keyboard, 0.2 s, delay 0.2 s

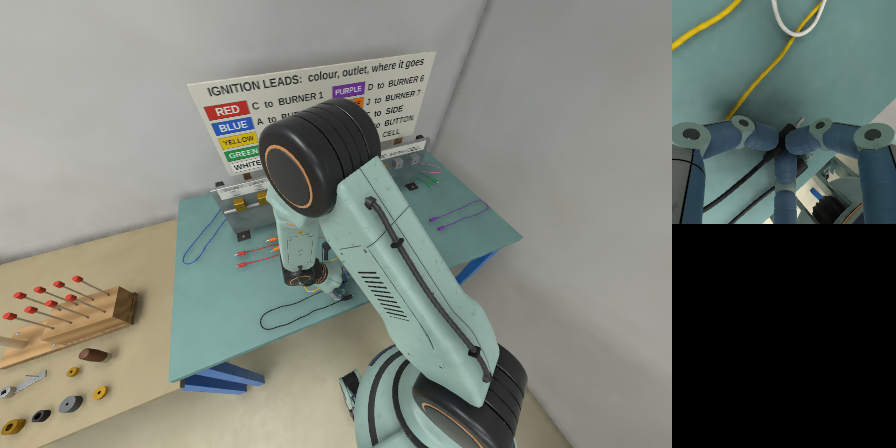R 23 699 313, 47 85 23, 76 -25 -59, 9, tips 0 -14 132, 9 5 130, -11 8 133. Base. Camera 1547, 0 78 62, 100 0 0

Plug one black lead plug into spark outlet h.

> r5 x9 index -1 0 0 middle 1 -1 -1
